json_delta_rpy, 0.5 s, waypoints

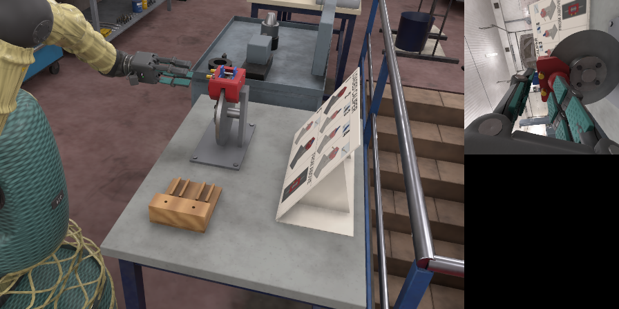R 504 268 229, 100 -7 0, 3 41 -91, 33. Camera 812 -830 753, -11 81 -58, 98 17 5

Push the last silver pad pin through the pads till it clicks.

{"arm": {"position": {"x": -19.3, "y": 1.7, "z": 0.3}, "rotation": {"roll": 0.5, "pitch": 0.1, "yaw": 0.4}, "grip": 0.62}}
